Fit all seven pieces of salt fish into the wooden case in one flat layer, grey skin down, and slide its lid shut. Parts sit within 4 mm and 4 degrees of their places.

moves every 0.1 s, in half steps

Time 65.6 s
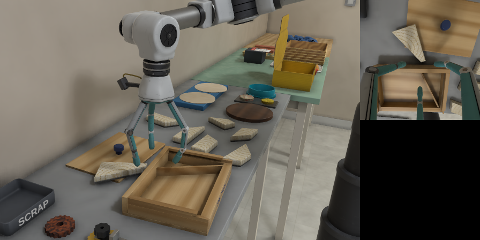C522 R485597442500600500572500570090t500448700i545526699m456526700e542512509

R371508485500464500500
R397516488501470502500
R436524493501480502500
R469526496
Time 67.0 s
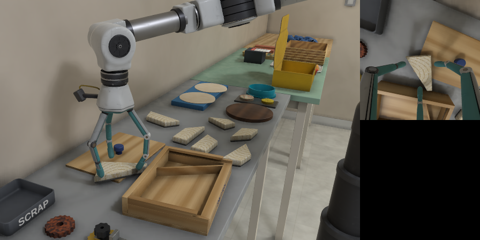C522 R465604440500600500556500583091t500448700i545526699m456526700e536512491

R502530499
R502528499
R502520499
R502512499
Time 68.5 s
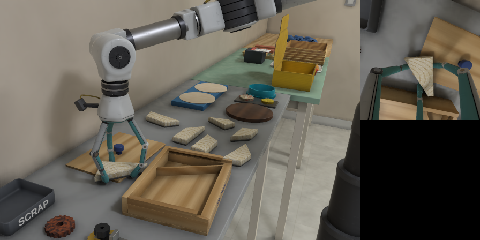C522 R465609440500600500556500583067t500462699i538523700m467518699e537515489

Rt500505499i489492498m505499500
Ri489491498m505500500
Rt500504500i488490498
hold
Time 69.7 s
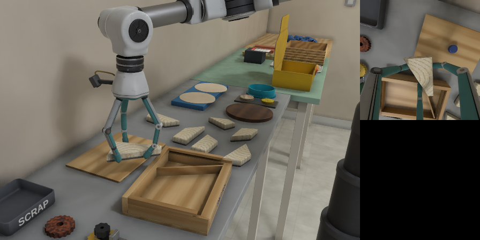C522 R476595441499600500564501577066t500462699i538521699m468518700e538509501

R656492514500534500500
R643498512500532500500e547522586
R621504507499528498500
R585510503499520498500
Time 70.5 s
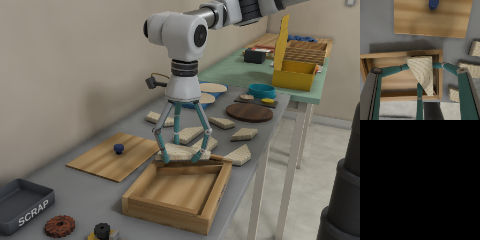C522 R503597443499600500578501562066t500462699i538521699m468518700e548514520

hold
hold
hold
R500508500500502500500
R500520500500504500500
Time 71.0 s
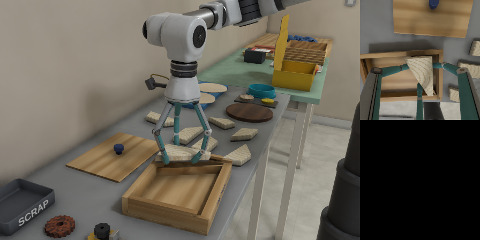C522 R503598443500600500579501562066t500462699i538521699m468518700e548514519

R500526500
R502524499
R501516497
R503508496
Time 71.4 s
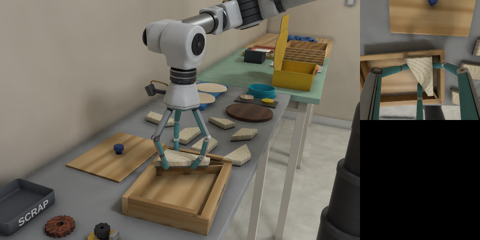C522 R503602444500600500580500561066t500462699i538521699m468518700e548516519

R501502497
R501500497
hold
hold
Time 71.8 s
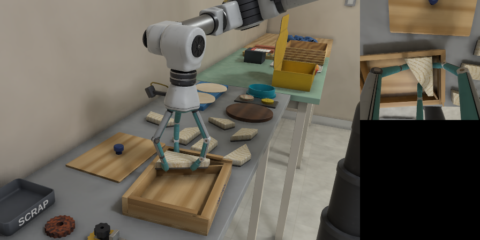C522 R502603444500600500580500561066t500462699i538521699m468518700e548516519

Rt500477499i507504500m482510499
Rt500474500i510506500m478513500
Rt500471500i513508500m476514500
Rt500495500i503503500m495503500
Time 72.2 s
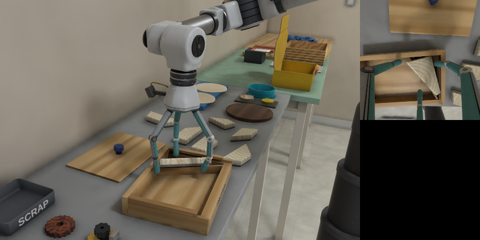C522 R502602443500600500580501561110t500432699i546526699m444532700e548516519

Rt500508500i497499500m507496500
Rt500513500i493497500m511494500
Rt500508500i494497500
Ri499499500
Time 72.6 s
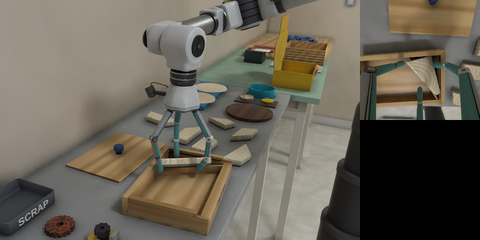C522 R502602444500600500580500561089t500446699i541524699m455526700e548516519

hold
Rt500501500i502501500
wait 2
R502496495511500503500
R502494490524500503500
R502492483541500506500
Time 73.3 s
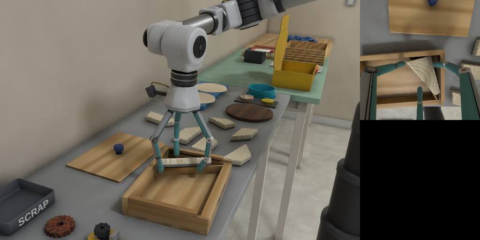C522 R503602444498600504580499561090t500446699i542524699m455526700e547515517

R504490482550500506500
R506492495544500507500
R509496513530500505500
R509502527
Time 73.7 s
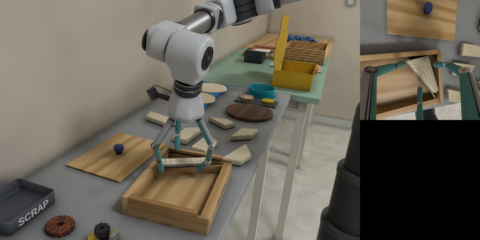C522 R503601444496596527580487559090t500446699i542524699m455526700e540511504

R507504530507500501500
R504504525
R501502515t500500501
R499502507t500501501
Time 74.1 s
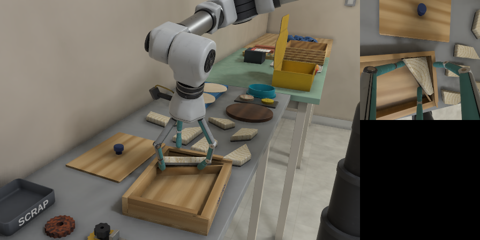C522 R504602448495595530580486559091t500445699i542524699m454524700e540511506

Rt500503501m503502500
Rt500504500m504503499
Rt500504499m505504499
R501500502m506503500
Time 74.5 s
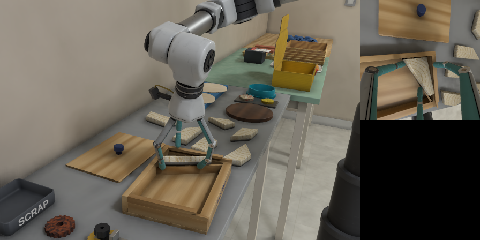C522 R503602449495595530580486559089t500448700i542524699m455527699e541511507

Rt500502499
R504498498t500499499m506500501
R503498492
R503496487t500497501m497497500
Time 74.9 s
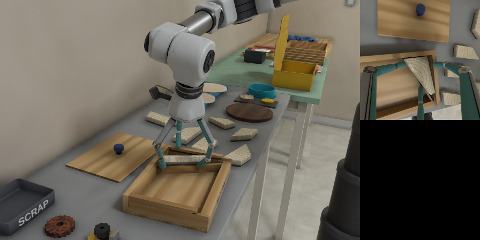C522 R504602449495595530580485558087t500448698i542524699m458527700e540511507

R503494487m494496499
R501492488t500499501m494497499
R501490493m500501500
R502492495
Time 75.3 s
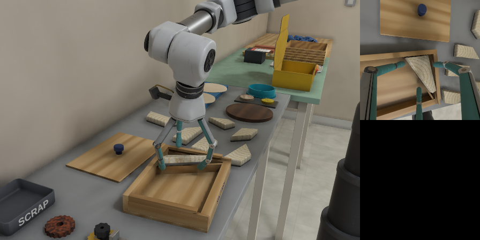C522 R504601448495595530580485558090t500446700i542524699m453524699e540511506

hold
hold
hold
R503496505
R505494513
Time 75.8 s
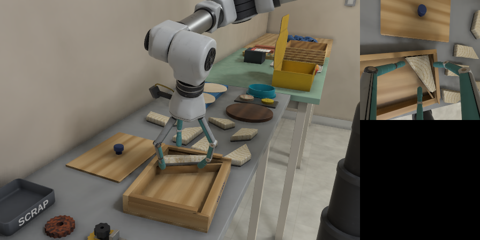C522 R504601448495595530580485558090t500446700i542524699m455525699e540510506

R503494519
R499496516
R497498513
R497498508t500501500
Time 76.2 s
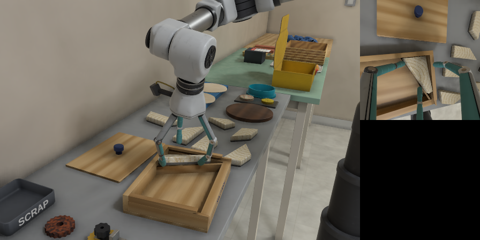C522 R504600450495595530580485559090t500446700i542524699m455525699e541510508

R498498505t500502500
hold
Rt500502499
Rm501501500
Rm502501500
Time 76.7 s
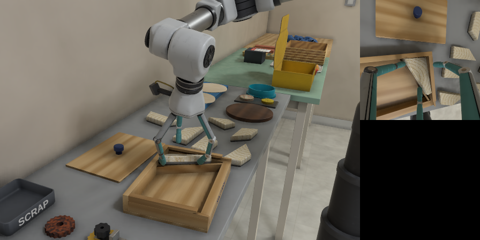C522 R504600451495595530580485559089t500448699i542524699m455525699e541510509

Rt500499500
R500498496t500498501m503502500
R503498492t500497502m504502500
R503494489m505502500
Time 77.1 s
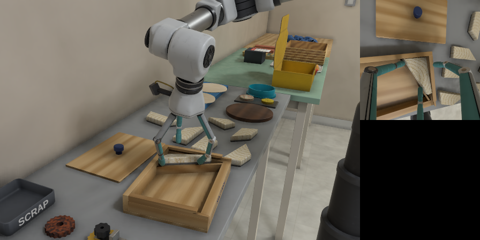C522 R504600451495595530580485558090t500445700i542524699m457527699e541510509

R503490489t500501500
R502486490m499499500
R501488493m497498500
R500490496
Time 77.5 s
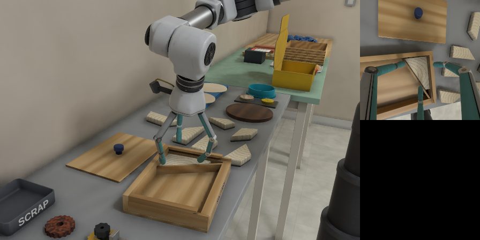C522 R504598450495595530580485558089t500446700i542524699m457526700e540509508

R501494497m498499500
hold
Rm499500500
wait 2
R505484506t500505500i496497500m504498500
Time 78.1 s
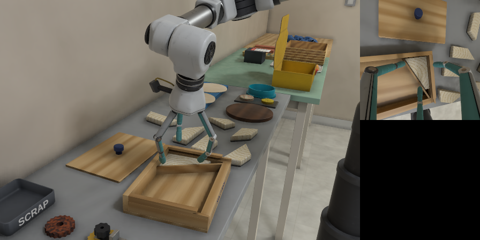C522 R504598450495595530580485558089t500446700i542524699m456525699e540509508

R512472519498502501500t500511500
R528470551494502501500t500511500i496498500m504498500
R544478585490502498500t500505500i497499500m504497500
R559490618486502498500t500502500m504497500
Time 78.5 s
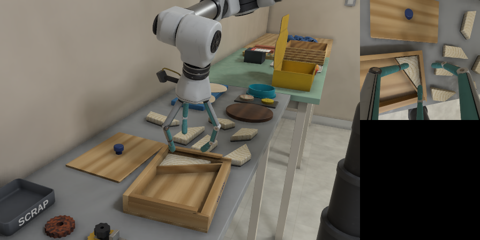C522 R508594459495596527580487558074t500457700i537521699m461522700e544506517

R568496636485502497500t500502500m501499500
R575500646483502498500t500507499i493496499m506497499
R576500648483502498500t500501500i499499500m502499500
R576500648483502498500t500498500
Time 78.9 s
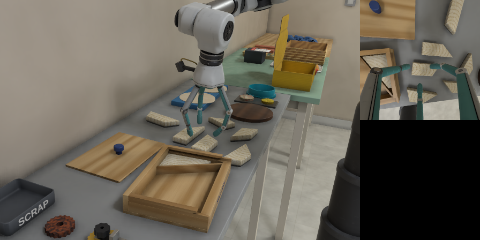C522 R520595482496598517581493559066t500461700i534519699m465520699e562504542

R575500646485502497500
R575500646485504497500
R575500646485504497500
R575500646485502497500
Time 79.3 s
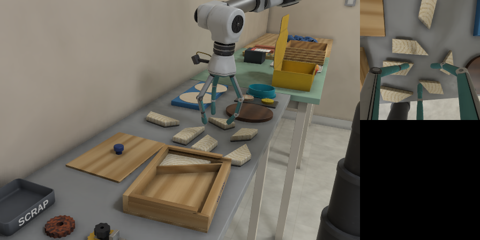C522 R532595506498600508582497558069t500459700i535520699m465520699e589501561

R573504642485502497500
R561516619486502498500
R547528591490502498500
R527534553e555494510
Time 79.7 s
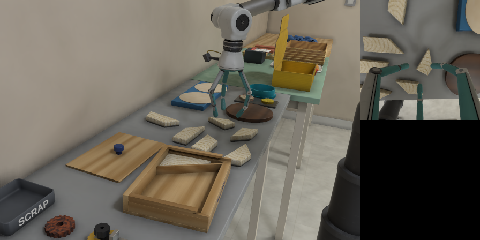C522 R542598525500600501582500557069t500459700i535520699m465520699e612499568

R513532525e524502503
R504524507500500500500e509506500
R502516499e504504500
Re504502500
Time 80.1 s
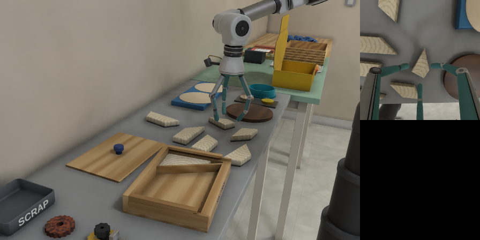C522 R543602527500600500582500557069t500459700i535520699m465520699e615499568

hold
hold
R501498497
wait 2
R499510498
R497522499
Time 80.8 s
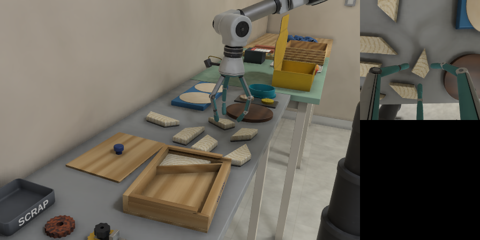C522 R542603527500600500582500557069t500459700i535520699m465520699e615499568

R497530499
R497528499
R501520497
R501512497500500500500
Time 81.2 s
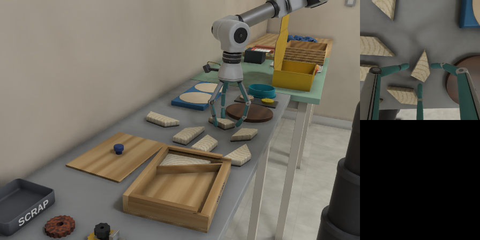C522 R542608527500600500582500557069t500459700i535520699m465520699e613501568

hold
hold
hold
hold
Rt500518500i492495500m514492500
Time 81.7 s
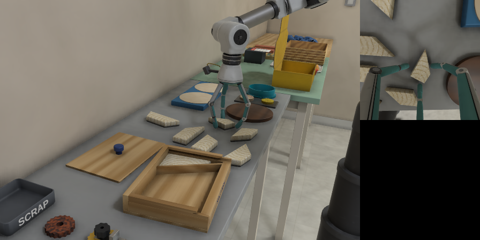C522 R542609527500600500582500557069t500459700i535520699m465520699e613502568

hold
Rt500517500
Rt500509500i495498500m506497500
Rt500513499i492496500m509495499
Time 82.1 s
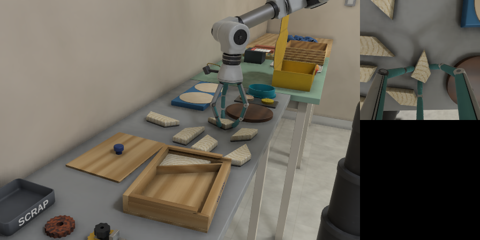C522 R542609527500600500582500557046t500476701i531518700m475514700e613502568

Rt500516497i489494499m512493498
Rt500517495i485491497m514491496
Rt500516494i482487495m515490495
Rt500515493i480485494m516488493
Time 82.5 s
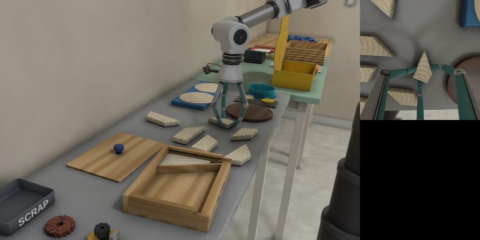C522 R542608527500600500582500557042t500481700i531520701m477514700e613502568

Rt500513493i478482494m517487493
hold
hold
hold
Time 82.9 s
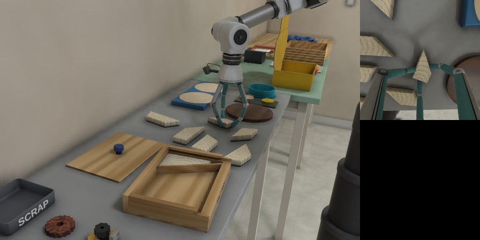C522 R542609527500600500582500557041t500479698i531517701m478512699e613502568

R500482496
R500460496
R495428487500502500500
R491408469500508500500
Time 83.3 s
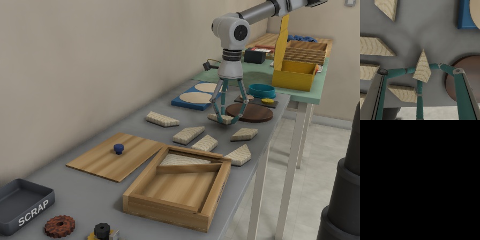C522 R542604527500600500582500557041t500479698i531517701m478512699e614500568

R472422429499518498500
R453448391499528498500e412500482
R440476362499536498500
R434490350502538499500
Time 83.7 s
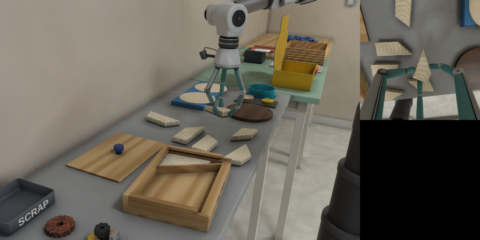C522 R535594513500600499589500546041t500479698i531517701m478512699e602499566

R435496347502540499500
R436498346500540500500
R435498347500542500500e371528425
R435496347499542503500e378528416
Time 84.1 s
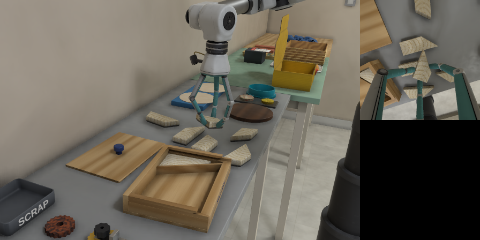C522 R525594488501600500597499525041t500479698i531517701m478512699e580505555

R434496345501540502500
R434496345499540503500
R436498344500540500500
R435498347498540501500
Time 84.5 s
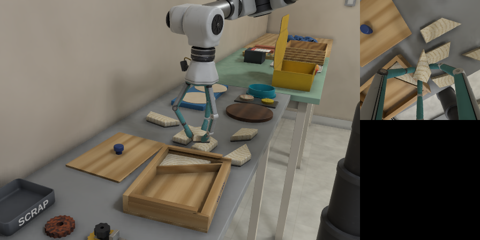C522 R514594464500600500600500502041t500479698i531517701m478512699e560509538

R435498347500540500500
R435498347500540500500
R435496347500540500500
R436498350498540501500
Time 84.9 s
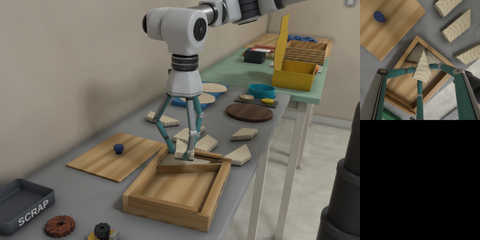C522 R503594439501600500598499479041t500479698i531517701m478512699e545513516

R444498365499536503500
R452500385499530503500
R467504418501522502500
R480508447
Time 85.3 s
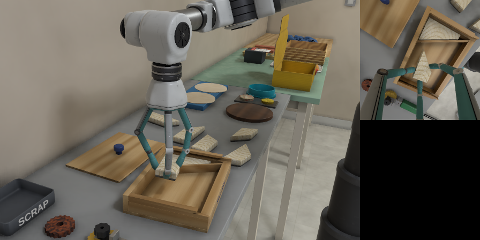C522 R494594420501600500593499462041t500479698i531517701m478512699e538514497

R491510473
R496508488498504501500
R500504496498502501500
hold
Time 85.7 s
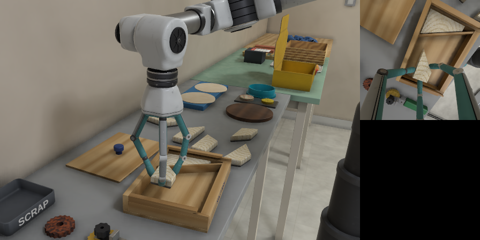C522 R493596417501600499591499459041t500479698i531517701m478512699e538515493

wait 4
R502498499
hold
hold
R504514498501502497500
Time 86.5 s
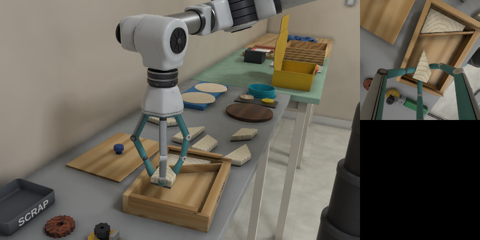C522 R493596417501600499591499459041t500479698i531517701m478512699e538515494

R504530498501506497500
R505542497
R504542498
R504538498
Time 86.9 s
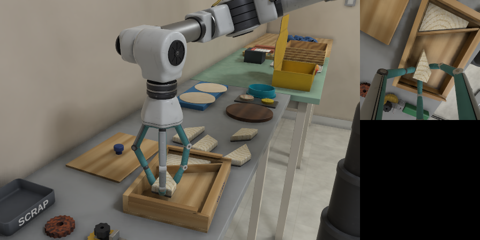C522 R493602417502600499590498457041t500479698i531517701m478512699e539518492

R501532497
R501524497
hold
R502508499
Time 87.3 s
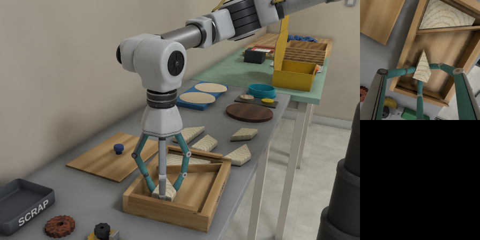C522 R493606417502600499590498457041t500479698i531517701m478512699e539520491

hold
hold
R501498497
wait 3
Rt500491502i503504498m495503500
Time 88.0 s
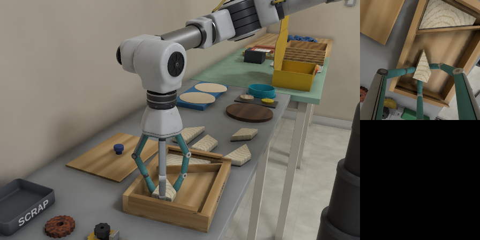C522 R493607417502600499590498457041t500479698i531516701m478512699e540520491

Rt500486504i504506497m491505500
Rt500482505i505508497m489507500
Rt500495501i503504499m494504500
Rt500504498i500498501m497502500
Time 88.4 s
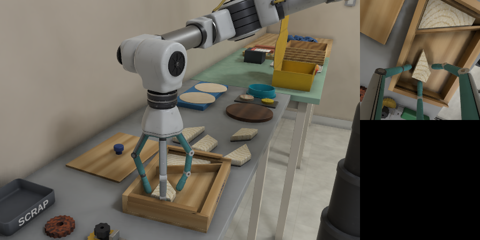C522 R493606417502600499590498457060t500466702i535524698m471516699e540520491

Rt500512495i498496501m500500501
Rt500510497i498496502m504497502
Rt500503500i498498501m507495502
Rt500497502m505496500
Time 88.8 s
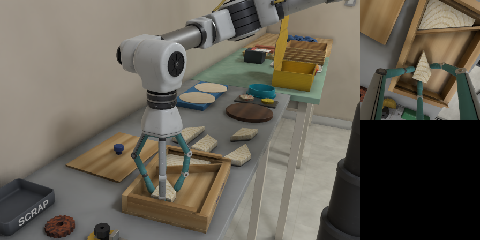C522 R493607417502600499590498457048t500476698i534519700m474514701e540520491

Rm501499499
Rm498501498
Rm498502498
Rm499501499
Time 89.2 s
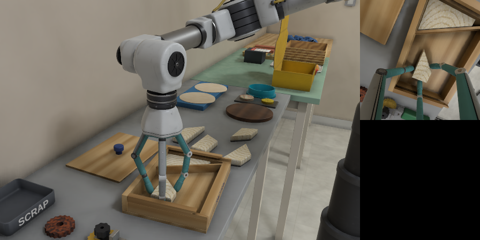C522 R493607417502600499590498457050t500473700i533519700m474514698e540520491

Rm499501501
R502498499497500504500m499501501
R505494502490500512500
R511490508479500524500
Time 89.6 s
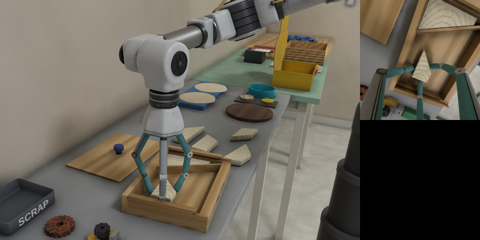C522 R493606417499600496590500457051t500473700i533519700m473515699e540520493

R516486514466500540500
R523482518456500554500
R525478518449500562500
R525478514448500561500
